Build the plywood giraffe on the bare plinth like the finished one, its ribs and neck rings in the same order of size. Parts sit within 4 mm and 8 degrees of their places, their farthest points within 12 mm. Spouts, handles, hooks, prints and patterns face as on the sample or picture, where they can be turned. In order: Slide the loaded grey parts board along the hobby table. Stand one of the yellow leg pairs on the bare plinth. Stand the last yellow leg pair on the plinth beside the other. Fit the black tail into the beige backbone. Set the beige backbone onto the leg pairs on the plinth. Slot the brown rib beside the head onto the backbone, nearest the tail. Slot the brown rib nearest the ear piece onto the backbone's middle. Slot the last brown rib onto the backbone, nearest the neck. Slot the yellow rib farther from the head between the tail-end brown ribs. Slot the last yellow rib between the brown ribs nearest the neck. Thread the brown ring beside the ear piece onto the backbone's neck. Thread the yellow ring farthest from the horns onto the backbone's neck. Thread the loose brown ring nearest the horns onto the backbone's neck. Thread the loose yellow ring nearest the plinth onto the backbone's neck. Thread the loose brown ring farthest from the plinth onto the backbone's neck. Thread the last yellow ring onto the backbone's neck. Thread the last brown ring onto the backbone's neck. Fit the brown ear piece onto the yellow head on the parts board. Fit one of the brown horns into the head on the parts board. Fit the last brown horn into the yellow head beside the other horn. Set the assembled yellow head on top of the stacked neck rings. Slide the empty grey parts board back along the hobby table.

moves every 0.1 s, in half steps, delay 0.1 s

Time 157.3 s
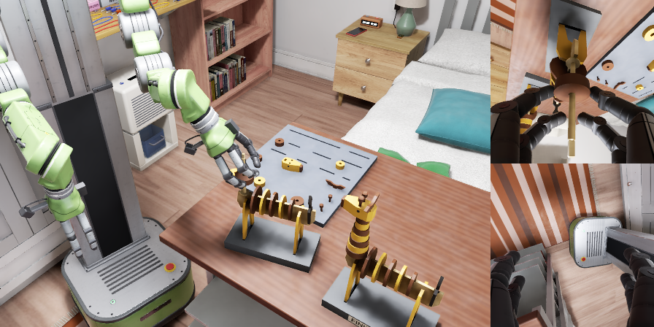C538 R391689433486597518439477576126t518426647i518574647m482574647r482426647e351618479 L499658444557582493513500599041t518528646i518471646m482485643r482515643e434629513

L500528496t500501500i500499500m500499500r500501500
L500512496t500501500m500498500r500502500
Lt500501500i500498500m500497500r500503500
Lt500502500i500498500m500497500r500503500
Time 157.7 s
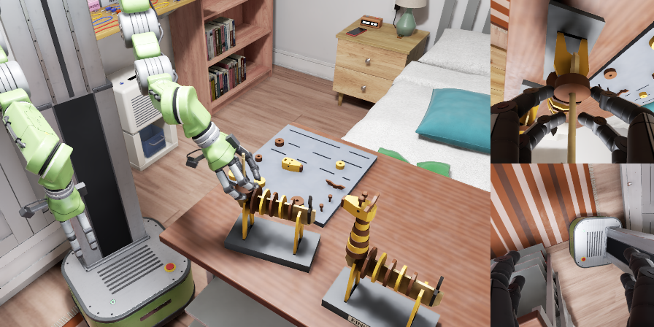C538 R391689433486597518439477576126t518426647i518574647m482574647r482426647e351618479 L499666444557582493513500599044t518529647i518470647m482484643r482516643e434631514

Lt500505500i500494500m500492501r500508501
Lt500508500i500492500m500484502r500516502
Lt500505500i500495500m500484503r500516503
Li500499500m500488502
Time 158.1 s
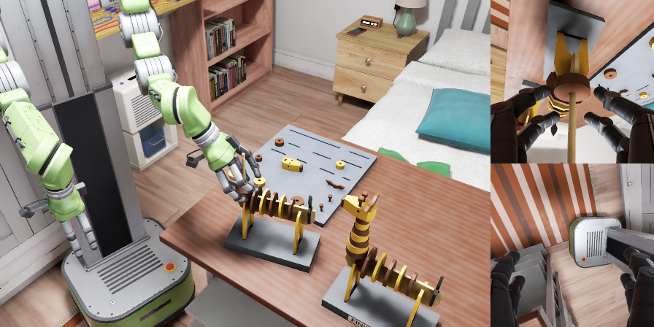C538 R391689433486597518439477576126t518426647i518574647m482574647r482426647e352618479 L499666444557582492513500599057t518536647i518463647m482473645r482527645e434631514

Lr500506501
L500494496
L500482496
L500458496m500499500
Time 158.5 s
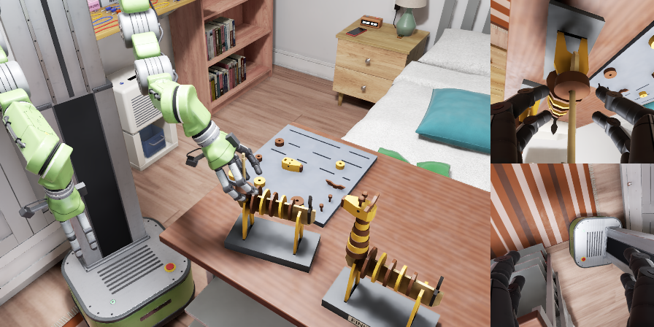C538 R391689433486597518439477576126t518426647i518574647m482574647r482426647e352618479 L499664444557582492513500599057t518537647i518463647m482465646r482536646e434631514

L500432496m500500501r500500501
L501408497502498499500t500497500i500504500m500504500r500496500
L500396500t500494499i500509499m500509499r500491499
L500402504501494502500t500498500i500503500m500503500r500497500
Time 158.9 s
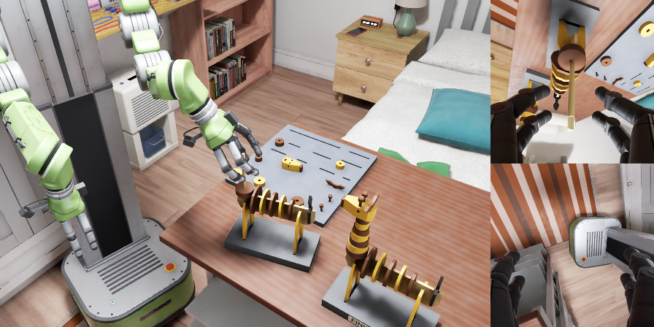C538 R391689433486597518439477576126t518426647i518574647m482574647r482426647e352618479 L499651444557582493513500599056t518536647i518464647m482465647r482535647e435627512

L499416514500490504500t500501500i500498500m500497500r500502500
L497444531500484504500
L495478549500476504500m500497500
L494522563500468504500
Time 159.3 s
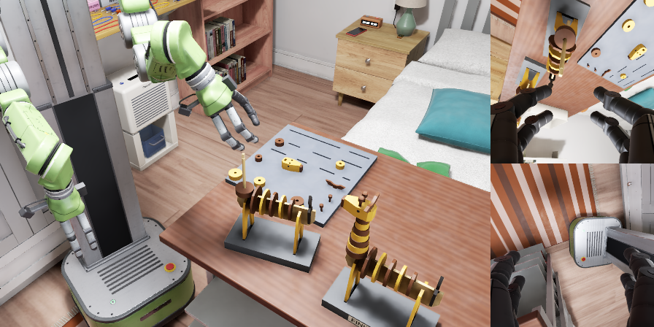C538 R391689433486597518439477576126t518426647i518574647m482574647r482426647e352618479 L498632450556583497504501600053t518534646i518466646m482466646r482534646e436619509

L493558570500466504500r500501500
L492582568502466503500
L492590564504468503500
L493594561503468501500
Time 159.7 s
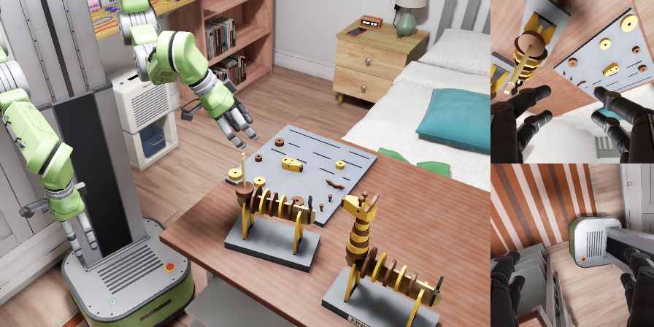C538 R391689433486597518439477576126t518426647i518574647m482574647r482426647e352618479 L497644466553584510480501598054t518535646i518465646m482466646r482534646e434623518

L494594563503470501500
L492592564502472499500e481544565
L490590565502472499500e479542565
Re496492514 L487590567502472499500e479540565
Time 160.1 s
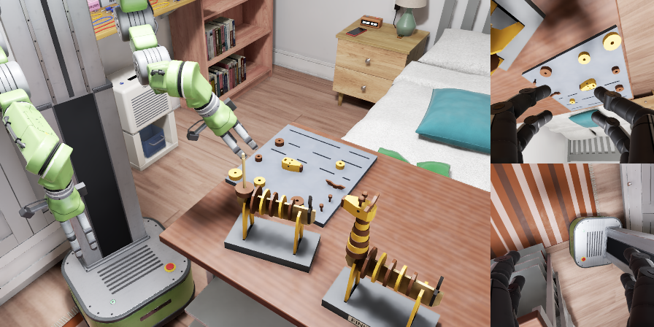C538 R391689433486597518439477576126t518426647i518574647m482574647r482426647e352619479 L495663481549584522459500591054t518535646i518465646m482466646r482534646e430630528

L486586570503472496500
L485582568503476496500
L485578563503480496500
L488568548503484498500
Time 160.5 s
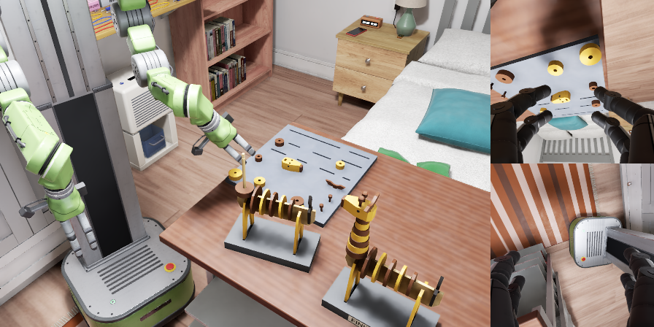C538 R391689433486597518439477576126t518426647i518574647m482574647r482426647e352618479 L492681497546583532443500582054t518535646i518465646m482466646r482534646e426637539

L490560531502490499500
L493546513500494500500
L496534505
L499520498
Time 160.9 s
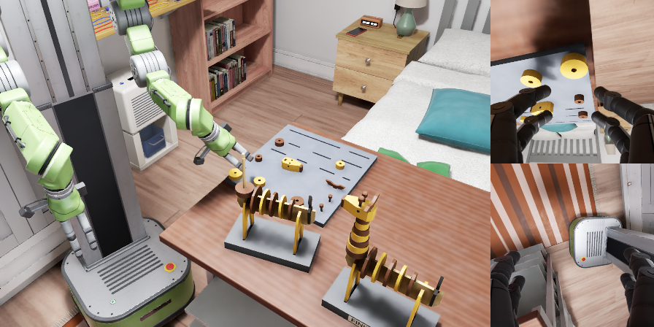C538 R391689433486597518439477576126t518426647i518574647m482574647r482426647e352618478 L490692503544582536437500577054t518535646i518465646m482466646r482534646e424640544

hold
hold
hold
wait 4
L498516497
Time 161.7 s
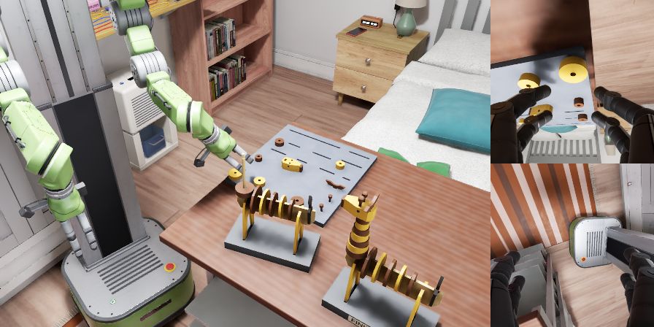C538 R391689433486597518439477576126t518426647i518574647m482574647r482426647e352618478 L490693504544582536437500578054t518535646i518465646m482466646r482534646e423641544

L499532498
L501540497
L500536496t500498500i500503500m500503500r500497500
L500526496t500492500i500508500m500508500r500492500
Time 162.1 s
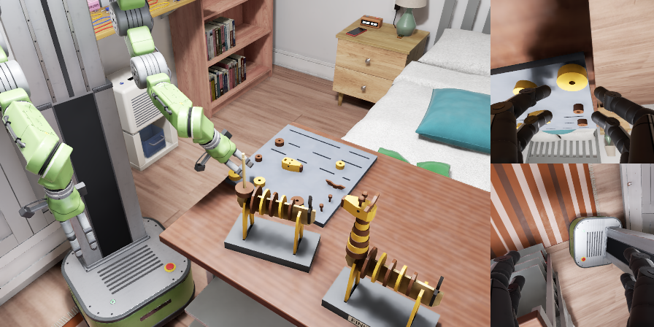C538 R391689433486597518439477576126t518426647i518574647m482574647r482426647e352618478 L490697504544582536437500578054t518535646i518465646m482466646r482534646e423642544

L500518496t500488500i500512500m500512500r500488500
Lt500492500i500508500m500508500r500492500
Lt500497499i500506499m500506499r500494499
L498504497t500495498i500511497m500508497r500492497
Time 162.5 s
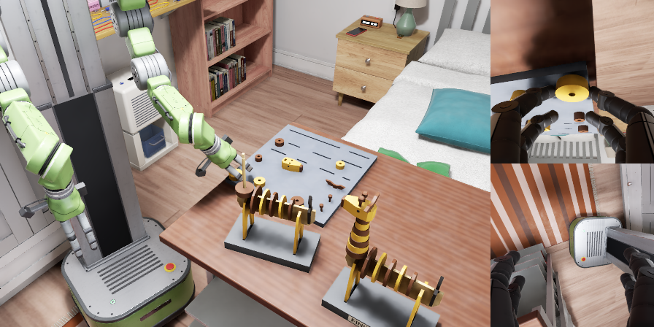C538 R391689433486597518439477576126t518426647i518574647m482574647r482426647e352618478 L490702504544582536437500578038t518526647i518473647m482475646r482525646e424643544

L498502497t500492498i500514496m500511497r500489497
L500492496t500492498
L500476496t500489497i500514496m500507498r500493498
L500452496m500504499r500496499
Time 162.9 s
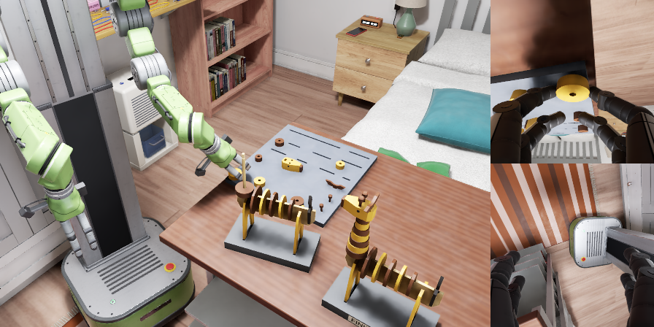C538 R391689433486597518439477576126t518426647i518574647m482574647r482426647e352618478 L490701504544582536437500578036t518526646i518474646m482484644r482516644e424642544

L500430491
L503416473502500499500
L506412453502500499500
L509414438
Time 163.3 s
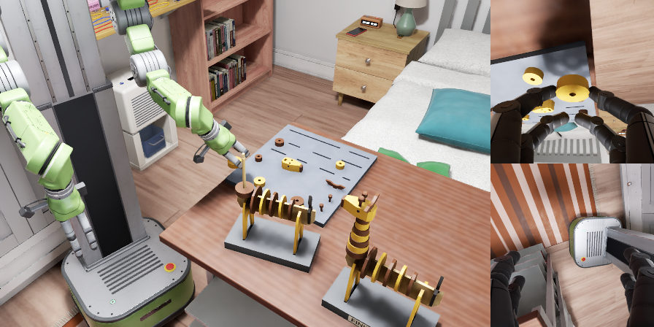C538 R391689433486597518439477576126t518426647i518574647m482574647r482426647e352618478 L490687502545582536437500578036t518526646i518474646m482489643r482511643e424639543

L509420431
L509422426
L509422426
L509424426500502500500
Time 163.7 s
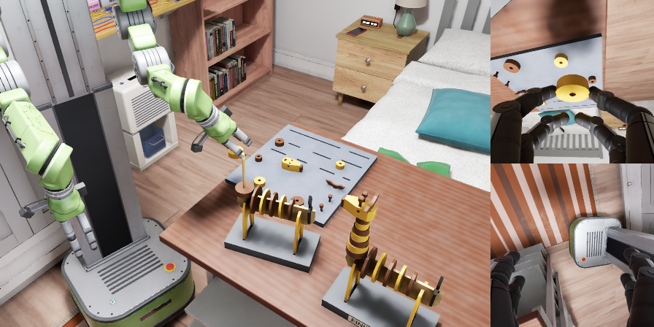C538 R391689433486597518439477576126t518426647i518574647m482574647r482426647e352618478 L492669489545582536437500578036t518526646i518474646m482489643r482511643e429631530

L509424426
L509424426
L511424425
L512426422
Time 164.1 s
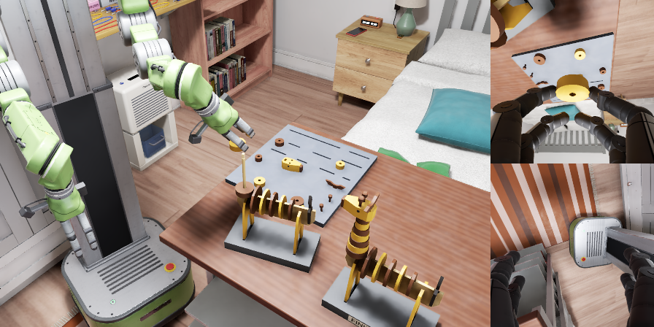C538 R391689433486597518439477576126t518426647i518574647m482574647r482426647e352618479 L494652474545582536438500578036t518526646i518474646m482489643r482511643e435619516

L511430421
L511442421
L510456423500502500500
L509476431
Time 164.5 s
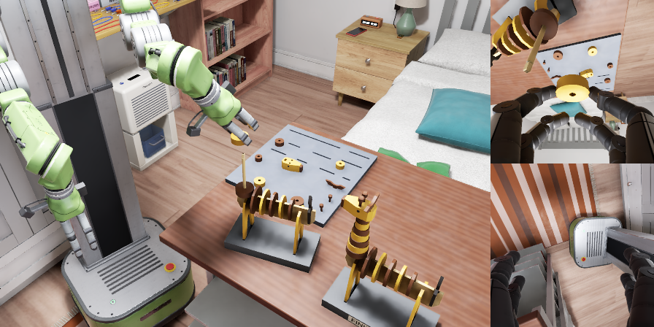C538 R391689433486597518439477576126t518426647i518574647m482574647r482426647e352618479 L497637458545582536438500578036t518526646i518474646m482489643r482511643e439604501

L509494442
L507504459
L504510475
L503508485
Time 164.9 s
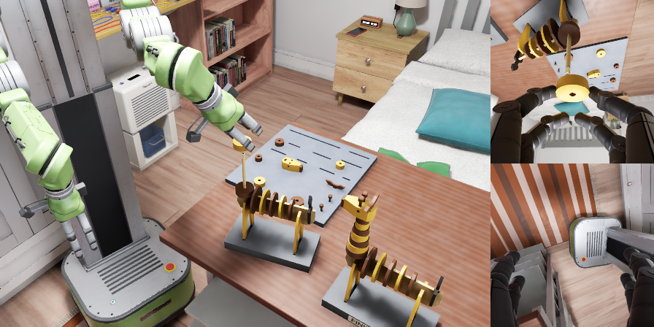C538 R391689433486597518439477576126t518426647i518574647m482574647r482426647e351618479 L498633447545582536438499579036t518526646i518474646m482489643r482511643e441596491

hold
L501504493
hold
Le503492526
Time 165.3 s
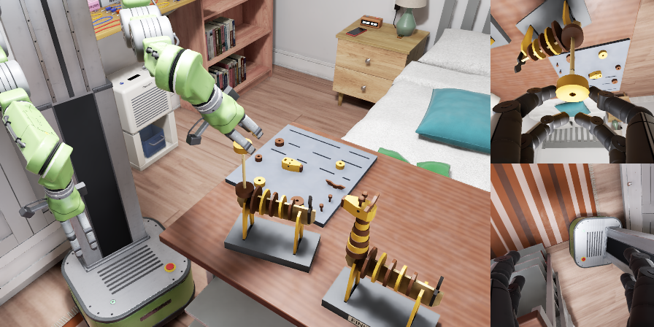C538 R391689433486597518439477576126t518426647i518574647m482574647r482426647e351618479 L498634446545582536438500579036t518526646i518474646m482489643r482511643e442597491

Le503488526
hold
hold
L502512492
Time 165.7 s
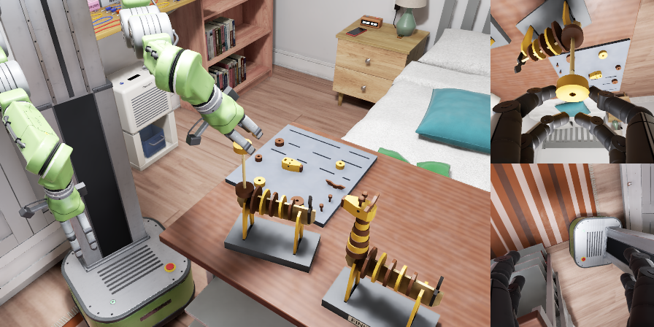C538 R391689433486597518439477576126t518426647i518574647m482574647r482426647e351618479 L498634446545582536438500579036t518526646i518474646m482489643r482511643e441595491

L502520492
L503522494
L502526495
L501544493
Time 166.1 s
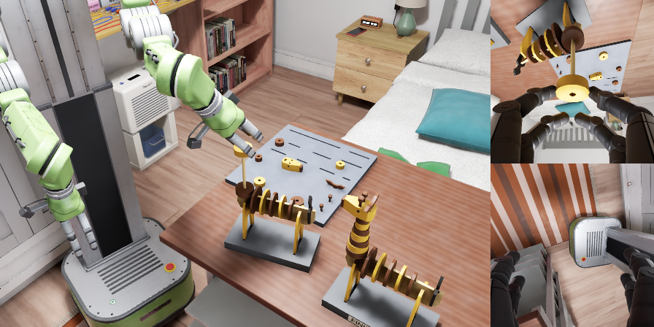C538 R391689433486597518439477576126t518426647i518574647m482574647r482426647e351618479 L498636446545582536438500579036t518526646i518474646m482489643r482511643e441596491

L501564493
L501574493
L501574493
L502574492
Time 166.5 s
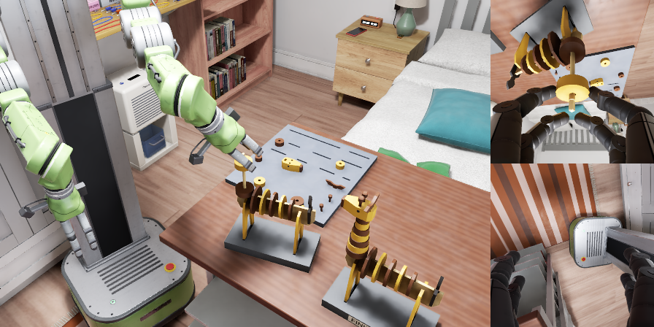C538 R391689433486597518439477576126t518426647i518574647m482574647r482426647e351618479 L498648446545582536438500579036t518526646i518474646m482489643r482511643e441602492

L502570492t500492498i500511497
L502550495t500497499i500504499
L502528495t500501500i500499500m500499500r500501500
Lt500501500i500499500m500498500r500502500
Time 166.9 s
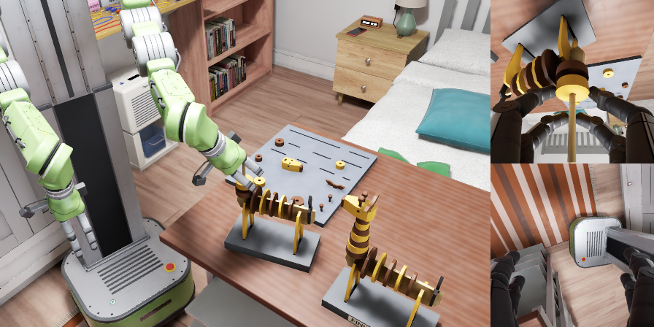C538 R391689433486597518439477576126t518426647i518574647m482574647r482426647e351618479 L499660446545582536438499579036t518526646i518474646m482489643r482511643e441607492

L501506493t500502500i500498500m500497500r500503500
Lt500502500i500498500m500497500r500503500
Lt500506500i500495500m500492501r500508501
Lt500508500i500492500m500483503r500517503
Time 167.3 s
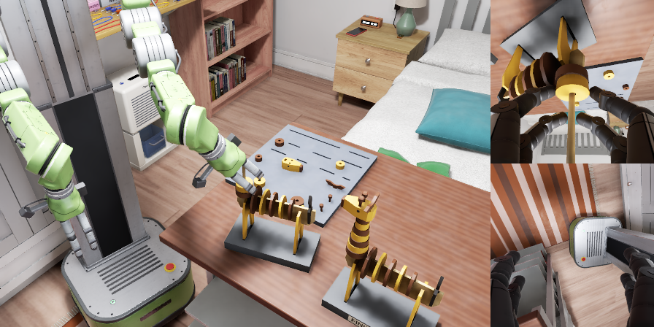C538 R391689433486597518439477576126t518426647i518574647m482574647r482426647e351618479 L498662446545582536438500579041t518528646i518471646m482486643r482514643e441607492

Lt500505500i500495500m500483503r500517503
Lm500486502r500513502
Lr500507501
L502504492m500496501r500504501
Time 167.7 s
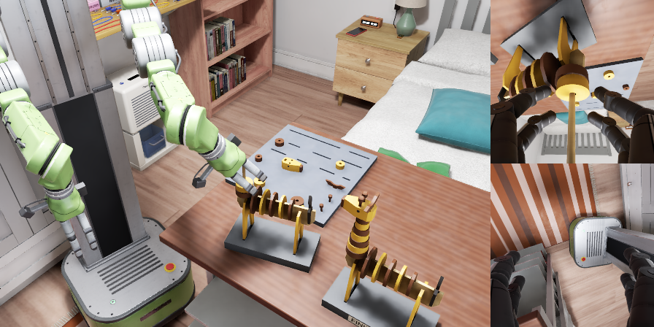C538 R391689433486597518439477576126t518426647i518574647m482574647r482426647e351618479 L498662446545582536438500579054t518535646i518466646m482469646r482530646e441607492

hold
hold
Lr500501500
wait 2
L501494493
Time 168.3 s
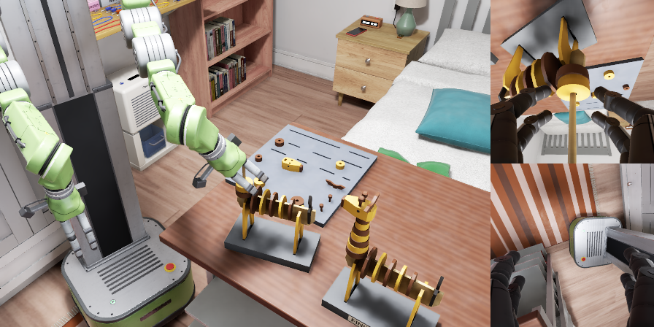C538 R391689433486597518439477576126t518426647i518574647m482574647r482426647e351618479 L499662446545582536438500579054t518535646i518466646m482465647r482535647e441607492

L503478494
L508460498498502501500
L517450506499506503500t500498500i500501500m500502500r500498500
L541454525499516507500t500497499i500505499m500506499r500494499
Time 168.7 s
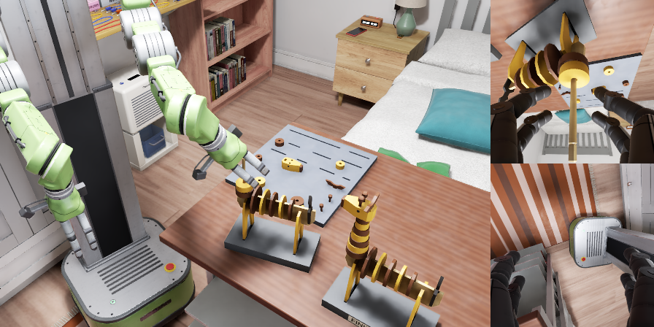C538 R391689433486597518439477576126t518426647i518574647m482574647r482426647e351618479 L500655447545582534439500580053t518535646i518466646m482465647r482535647e441606493

L566466541498526513500t500498500i500501500m500501500r500498500
L582482553496530514500t500497500i500505500m500504500r500496500
L587498552495532512500t500500501i500499501m500498501r500502501
L579528547496530509500m500499500
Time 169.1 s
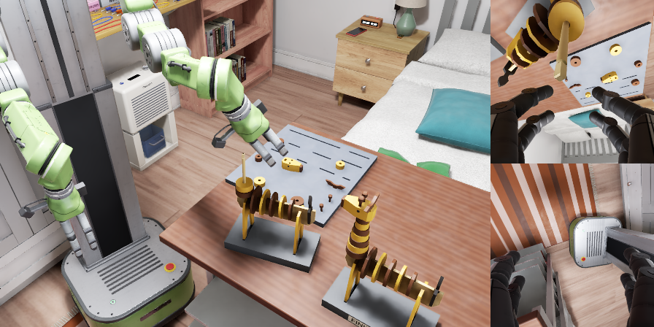C538 R391689433486597518439477576126t518426647i518574647m482574647r482426647e351618479 L511649455544586525453498588048t518532646i518468646m482468646r482531646e446608502

L566556541497528506500m500498500r500502500
L555580533497522504500t500501500
L545594527497518504500
L540602523499516503500
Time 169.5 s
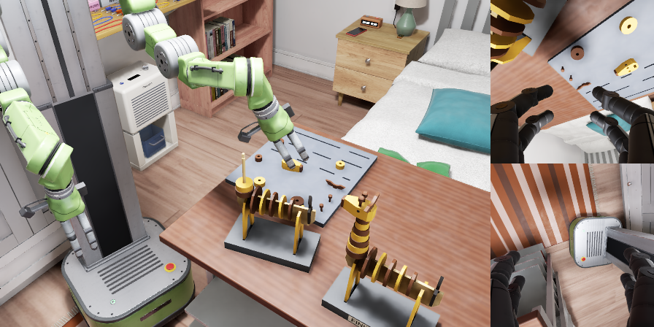C538 R391689433486597518439477576126t518426647i518574647m482574647r482426647e352618479 L527661465542590513473499596049t518533647i518468647m482467647r482533647e451617511

L534604520498516501500
L527600515498512501500
L519594510498508501500
L511578503
